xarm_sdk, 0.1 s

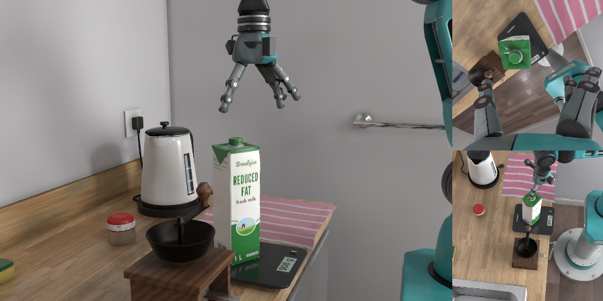R 417 119 319, 0 1 -100, -57 -82 -1, 106, tips 0 -64 122, 19 85 110, 0 63 124, -19 86 108. Camera 146 871 395, 39 -90 -20, -92 -40 -1
arm.set_servo_cartesian([417.4, 118.5, 319.5, -179.7, 0.2, -34.4])
arm.set_gripper_position(850)
arm.move_thumb(0.0, -64.0, 121.9)
arm.move_index(19.3, 84.9, 109.8)
arm.move_middle(0.0, 62.5, 123.5)
arm.move_ring(-19.3, 86.2, 108.2)

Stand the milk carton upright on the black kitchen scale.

finish()
